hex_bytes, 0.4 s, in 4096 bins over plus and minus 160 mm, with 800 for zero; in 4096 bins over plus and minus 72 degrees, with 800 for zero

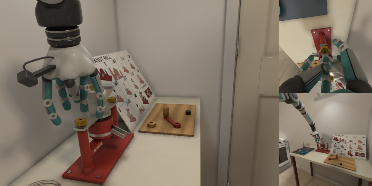R -148 146 422, -5 97 23, -23 -24 94, 46, tips 0 26 130, 45 -15 156, 27 38 155, -11 18 155, -44 -14 155. Base. Camera 320, -2 27 96, 100 6 0

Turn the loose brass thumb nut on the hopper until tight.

80280280C7F77F77EFAB48008008007ED7FB7D983C8597D98008008007997E07D9800800800
